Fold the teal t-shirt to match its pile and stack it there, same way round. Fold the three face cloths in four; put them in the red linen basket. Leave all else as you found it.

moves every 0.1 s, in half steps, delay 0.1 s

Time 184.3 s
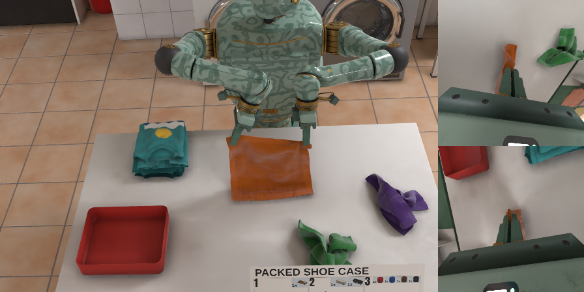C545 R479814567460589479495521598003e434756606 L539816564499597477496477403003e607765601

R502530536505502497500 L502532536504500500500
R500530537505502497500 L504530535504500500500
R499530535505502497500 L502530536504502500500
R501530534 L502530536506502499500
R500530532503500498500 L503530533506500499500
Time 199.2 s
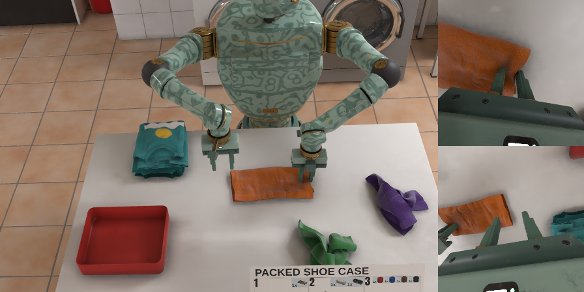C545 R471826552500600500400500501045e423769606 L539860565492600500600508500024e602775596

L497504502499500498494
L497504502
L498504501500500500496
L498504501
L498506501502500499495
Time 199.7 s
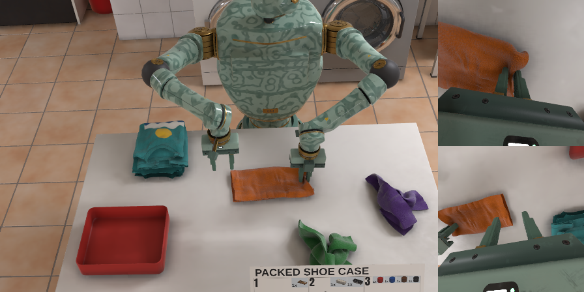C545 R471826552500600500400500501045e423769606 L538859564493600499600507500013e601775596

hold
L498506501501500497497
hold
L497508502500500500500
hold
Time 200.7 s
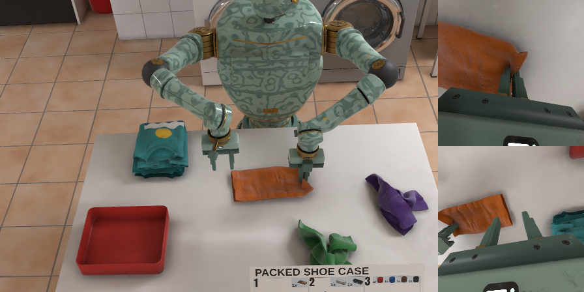C545 R471826553500600500400500501045e423769606 L537859564493600500600507500006e599775595

R442500491500518500500 L491484500
R431498491500524500500 L489474501
R432496493500524500500 L489470501500500500490
R432498493500522500500 L492470502
R436500493500520500500 L493472499
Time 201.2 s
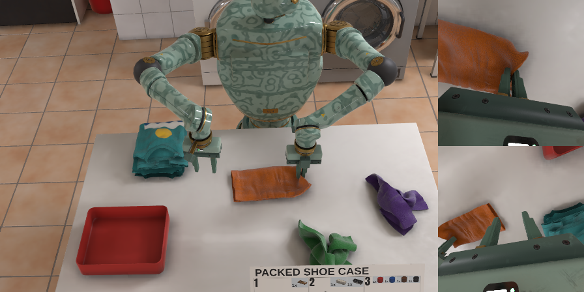C545 R453826550501600500402500520045e414769611 L535853564493600500600507500005e598772596

R461500497500514500500 L496482500
R488498500
hold
hold
hold
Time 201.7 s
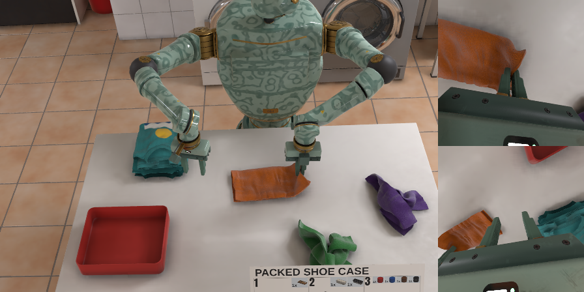C545 R448826550501600500404500526045e412770612 L534851564493600500600507500005e598770596

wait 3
R494500501500502500500 L487480501499500498500
R487500501500504500500 L473462501500500496500
R482498501500504500500 L466456501500500496500
R485498502500504500500 L466458501500500496500
R487498501498504501500 L462464501500500496500
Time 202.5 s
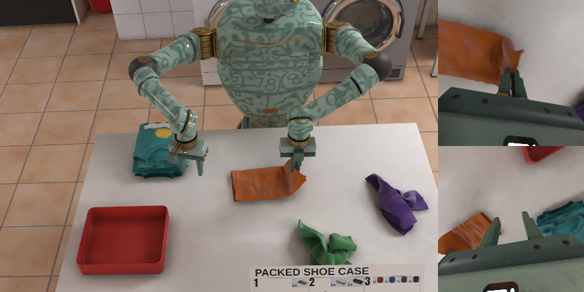C545 R446826550501600501404500528045e411770613 L529845564495600500600505500005e593766596

R487498501498504501500 L454470501500500496500
R485500502500506500500 L447474500500500496500
R485500502 L447476500500500496500
R487500501500504500500 L447486500499500494500
R487498501500504500500 L445496501500500491500e428498502
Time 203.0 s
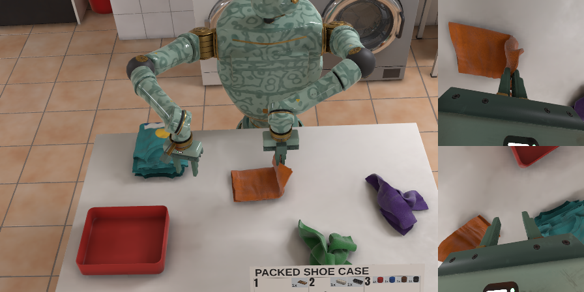C545 R442826550500600500405500532045e409770614 L517836564500600500600500500005e579762596

R484498500500506500500 L444502499500500491500e423506502
R484498500 L443504498500500491500e429522501
R487498501500504500500 L445514501499500494500e439536498
R487500501500504500500 L448526502499500494500e440544499
R485500502500506500500 L449530499499500494500e441554501
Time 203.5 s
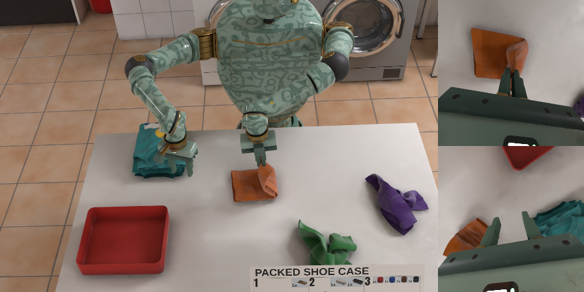C545 R438826550500600500407500536045e408770615 L502838564508600500600492500005e560767596

R485500502 L450532501499500494500e440560504
R487498501501504502500 L459532500499500494500e447558507
R487498501501506502500 L470532501499500494500e452552509
R485498502 L475532500499502494500e457548513
R485498502500504500500 L475532500499500494500e455546518
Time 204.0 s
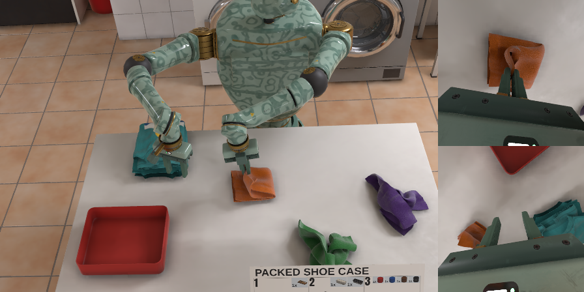C545 R434826550500600501409500541045e407770616 L490847564514599501599486500005e545782598

R485498502499506498500 L479528500
R487500501 L488522500
R487500501500504500500 L491520500
R487498501501504502500 L494518501e491526505
L497510502e497522502
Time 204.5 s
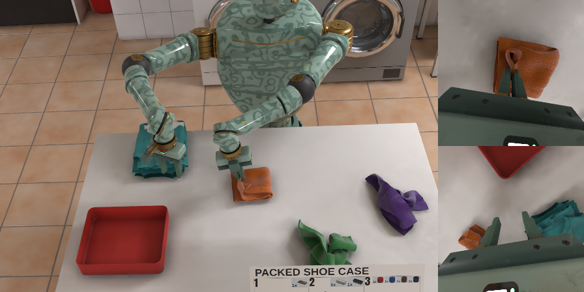C545 R430826550501600500410500545045e405771618 L485854564517599500599483500005e537790602

hold
hold
hold
L496500500499500503510
L491500500499500507513
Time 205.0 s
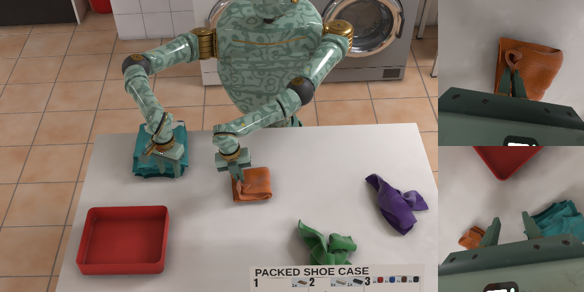C545 R429826550500600501411500545045e405771618 L485856564517599500599483500005e536793602

L492500502500502509500
L492500502500502509522
L491500500499500507500
L491498500499498507531
L491498500500500509500
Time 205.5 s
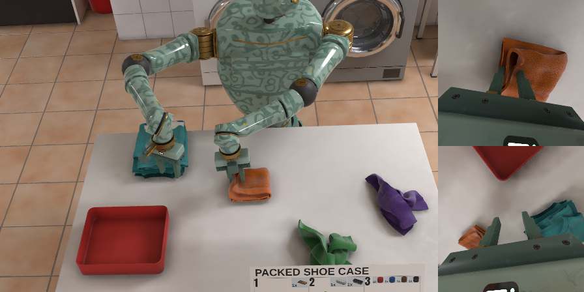C545 R429826550500600501411500545045e405771618 L482856564510599500599490500036e538793601

L491498500500500509500
L489498501500500509500
L487496501499500510500
L488496500499500510500
L489496501500500509500
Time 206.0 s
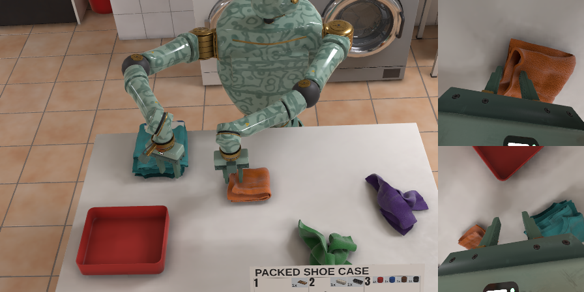C545 R429826550500600501411500545045e405771618 L479855564501600500600499500036e541793600

L488496502500500509500
L487494501500500509500
L496476500
L503456501
L504446502
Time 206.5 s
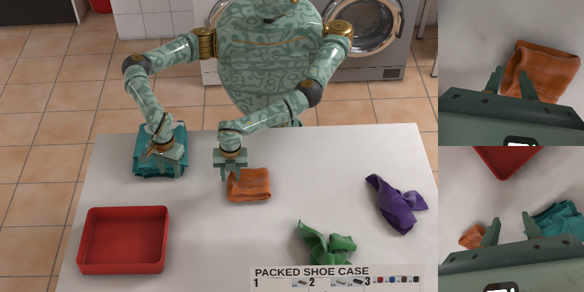C545 R429826550500600501411500545045e405771618 L477852564495600500600505500036e542793599

L509448504500502500500
L544458509499510498500
L580466515499518498500
L598468518499522498500e611470472
L599468520501522497503
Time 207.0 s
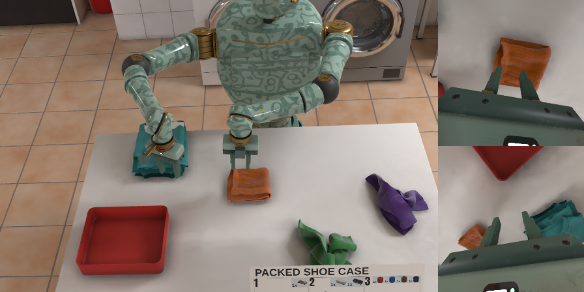C545 R429826550500600501411500545045e405771618 L488840566495600499599504490036e555785594

L600470522502524496500
L600470522502524496500
L600470519501524497500
L599470520501522497500
L599470520500522496500
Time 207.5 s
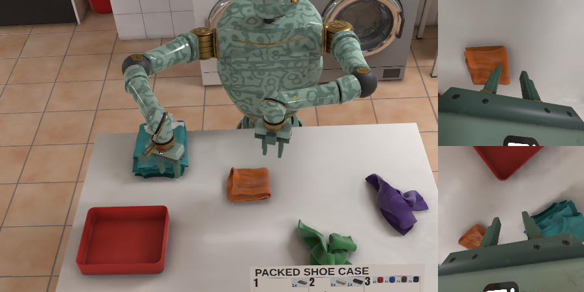C545 R429826550500600501411500545045e405771618 L515832571497600500595503469039e583779592

L597468521500524496500
L599470520502524495500
L592472517502522496500
L557482511501514497500
hold
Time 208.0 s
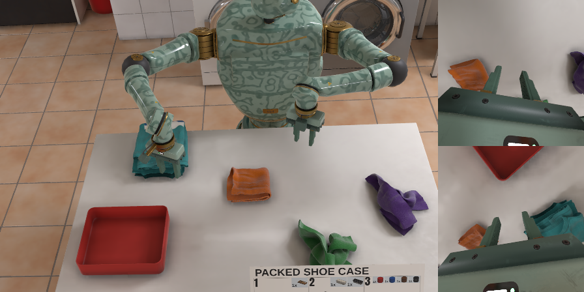C545 R429826550500600501411500545045e405771618 L540824575499600499587500451039e607775598

hold
R498500501 L500500500502500499500
hold
R506498503 L505498502500498500500
R533502506499494503500 L522496499500492500500e518504508
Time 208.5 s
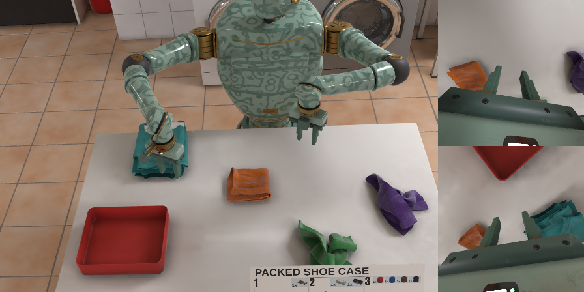C545 R429826550500600501411500545045e405771618 L541823575500600500586500450039e609774599

R564504512499488507500 L542496497500486500500e531506515
R580504515500486509500 L552496498500484500500
R580504515500486509500 L552492498500484500500
R578504516500486509500 L551492497500482500500
R578504516501484511500 L550494495500482500500
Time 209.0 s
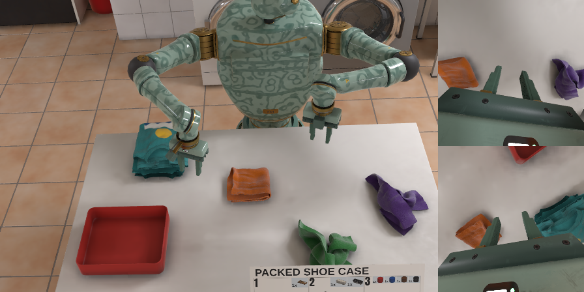C545 R447827552493600500407493535045e410770614 L553822574500600500592500462039e617775603

R577504514500484509500 L551494497500484500500
R577506514502486508503 L551494497500484500500
R578514516502486508500 L546496492499484498500
R581520516502488508500 L542502490501486497500
R579524517502488508500 L541504488502486499500
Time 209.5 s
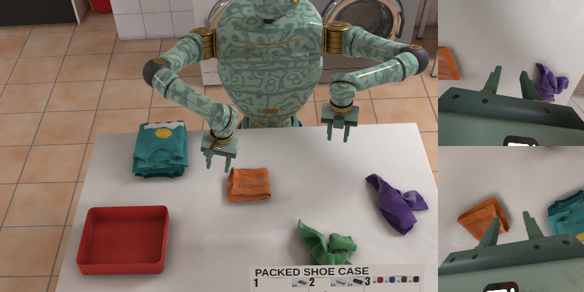C545 R471831556483599501404483521048e427768605 L567821572500600500598500478039e627775611

R578524516503488510500 L540502486500486500500
R579524517503488510500 L541502488498486501500
R579524517502488508500 L540504489500486500500
R579524517502488508500 L540504489500486500500
R578524516502486508503 L540504486499486498500
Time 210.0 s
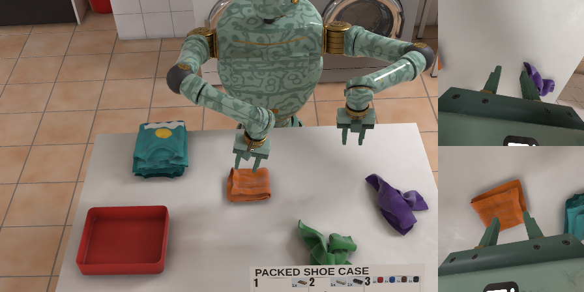C545 R490837560475597501404475510048e442770599 L577823569500600500599500490039e631776615

R581524516502486508500 L541504488499488498500
R573522516502488508500 L538502490500488500500
R545512511 L522500494500492500500
L506500499
hold
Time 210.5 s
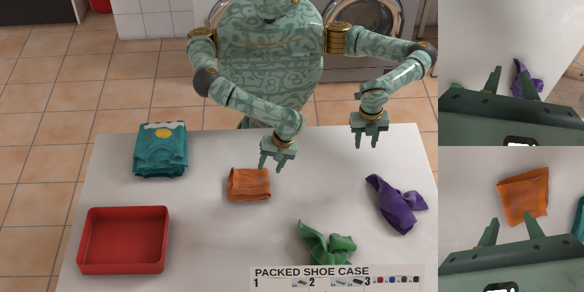C545 R507842563469595500405469501051e462773598 L586824566500600500600500500039e635777618

hold
hold
hold
hold
R497516502500500500497
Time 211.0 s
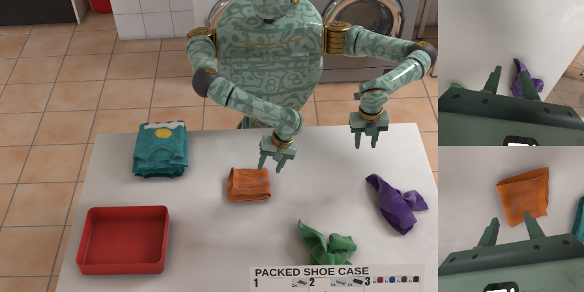C545 R507842563469595500405469501051e462773598 L586824566500600500600500500039e635777618

R495532503
R493538504
R492536502
R492534502
R493536504
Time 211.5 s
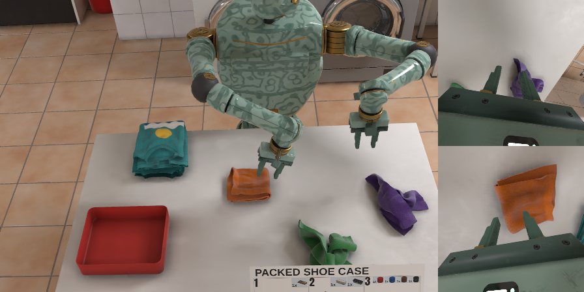C545 R505851563469595500405469500048e461778597 L586824566500600500600500500039e635777618

R493536504500500500497
R492534502
R494522501500500500496
R494508501500500500492
hold
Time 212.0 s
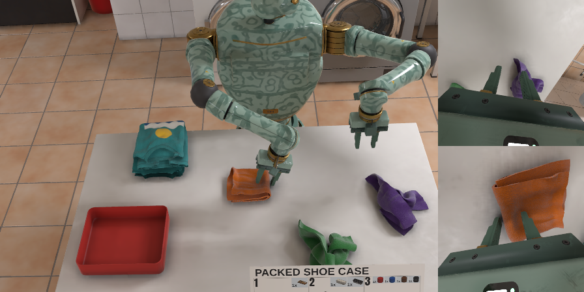C545 R504859564469595501405469500037e460784596 L586824566500600500600500500039e635777618

R496500500500500500493
R494502501
R494502501500500500496
R494502501
R496502500500500500495
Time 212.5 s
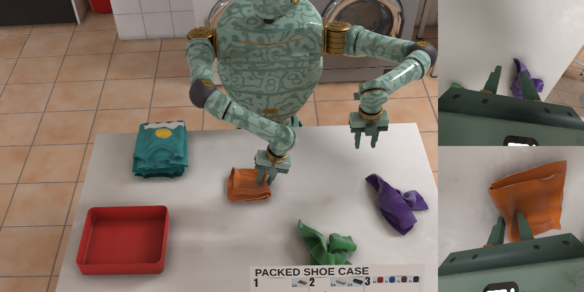C545 R502859564469595501405469500026e459783596 L586823566500600500600500500039e635777618

R494502501
R494502501499500498494
R493502499
R493502499500500500493
R494502501
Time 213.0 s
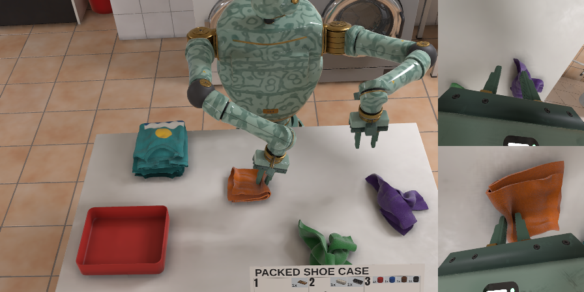C545 R501859564469595500405469501016e457783596 L586823566500600500600500500039e635777618

R494502501500500500492
R494502501500500500492
R494504501
hold
R496504500
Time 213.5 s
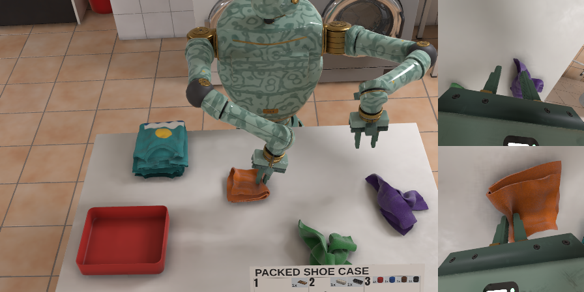C545 R500858564469595500405469501012e457783596 L586824566500600500600500500039e635777618

hold
hold
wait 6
R493484499
R487464501
R485454502502500499495
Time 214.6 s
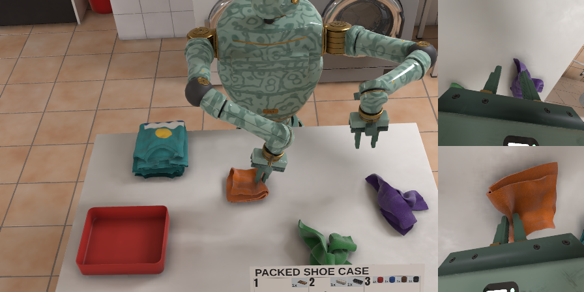C545 R499856564469595500405469501010e456782596 L586824566500600500600500500039e635777618

R487450501500500500495
R482446501499500498495
R476446502501500497500
R472446500500500496500
R474446499500500496500
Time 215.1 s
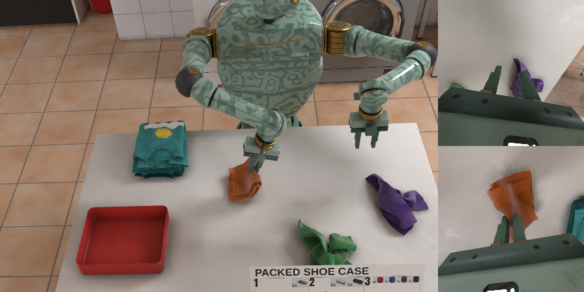C545 R494842564471596500404471501009e449772598 L586823566500600500600500500039e635777618

R473444501502500496500
R472444500500500496500
R473438497494500494500
R471432493492498493500
R469428490489498493500
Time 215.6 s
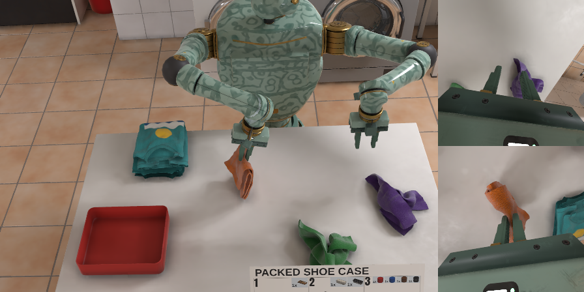C545 R486826563476597498403476501009e440763602 L586824566500600500600500500039e635777618

R469426490487500493500
R469426490487500493500
R472432491489498493500
R483458494
R495486498
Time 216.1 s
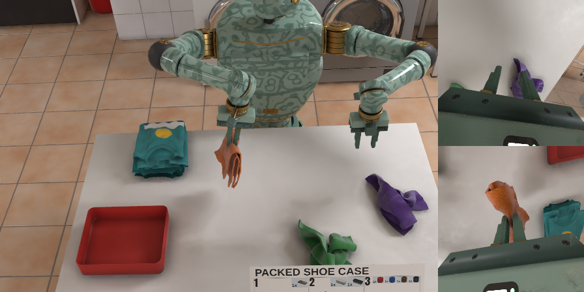C545 R478807560483598487402483502009e429753610 L586823566500600500600500500039e635777618

hold
R501500502499500498500
hold
hold
hold
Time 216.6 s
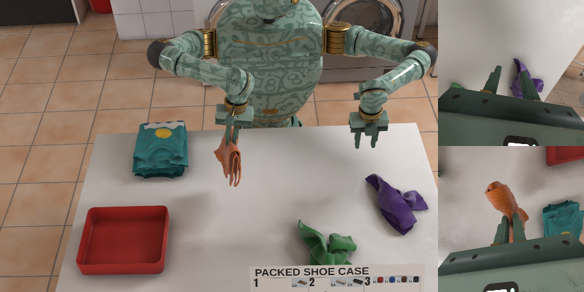C545 R478807560483598486401483502009e429753610 L586823566500600500600500500039e635777618

B500498500
B501491501
B503480502
B506468502
B507457502
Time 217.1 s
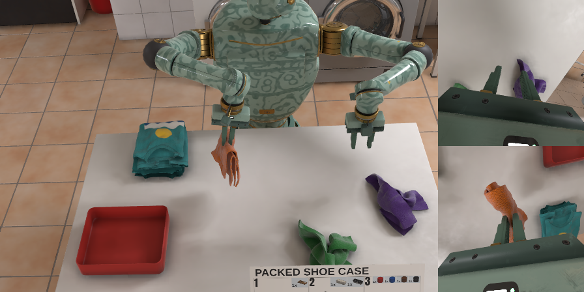C545 R473807559482598486402482501009e425753610 L581824565500600500600500500039e631777618

B508449503
B509442504
B510438504
B511437504
B510438504
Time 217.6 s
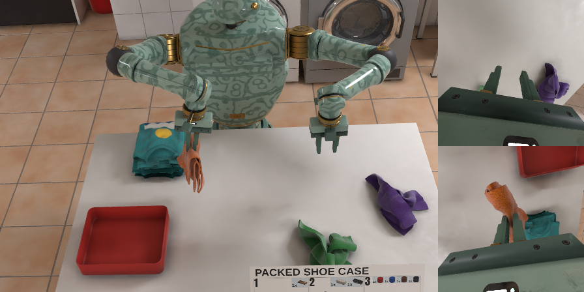C545 R444807555483598486401483500009e397753605 L552823562500600500600500501039e603777616

B509441504
B509447504
B508455503
B506465502
B504476501
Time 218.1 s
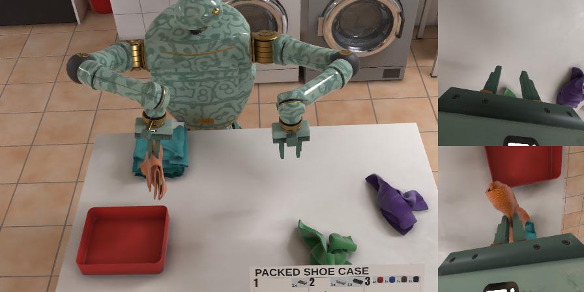C545 R415807550483598486401483499009e365753599 L522824559501600500600499503039e570777612

B502487501
hold
hold
hold
hold
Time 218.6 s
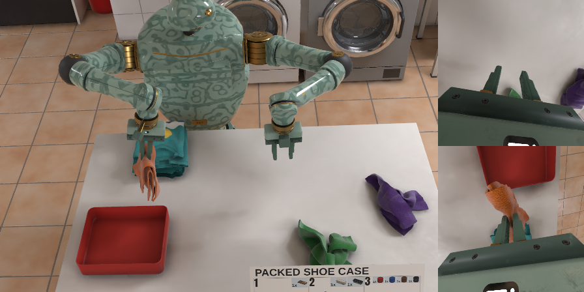C545 R413807549483598486401483499009e362753598 L520824559500600500600500503039e567777612

hold
hold
hold
hold
hold
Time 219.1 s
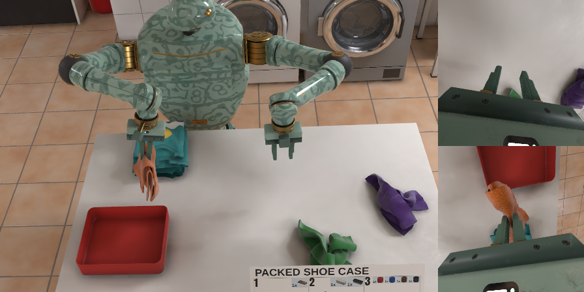C545 R412807549483598486401483499009e362753598 L520824559500600500600500503039e567777612

hold
hold
hold
hold
hold
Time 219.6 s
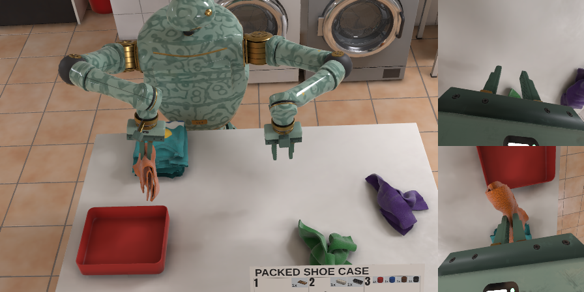C545 R412807549483598486401483499009e362753598 L520824559500600500600500503039e567777612

hold
hold
hold
hold
hold
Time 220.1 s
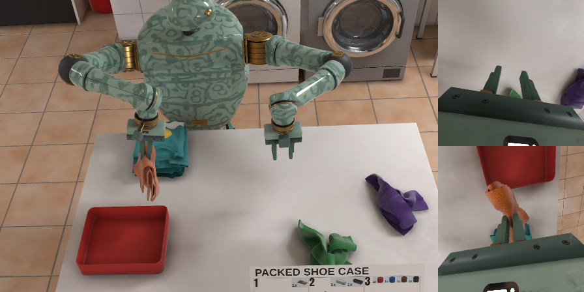C545 R412807549483598486401483499009e362753598 L520824559500600500600500503039e567777612

hold
hold
hold
hold
hold
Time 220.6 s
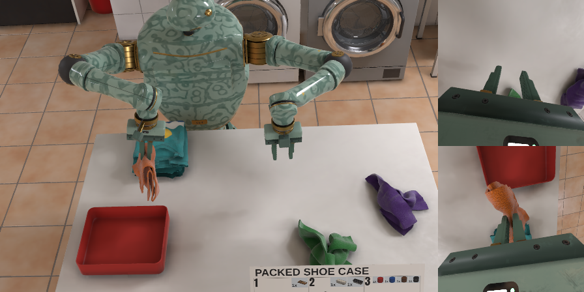C545 R412807549483598486401483499009e362753598 L520824559500600500600500503039e567777612

hold
hold
hold
hold
hold
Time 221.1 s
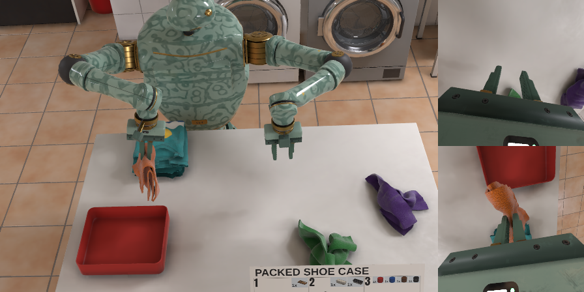C545 R412807549483598486401483499009e362753598 L520824559500600500600500503039e567777612

hold
hold
hold
hold
R483502482497500499500
R465504462495500498500
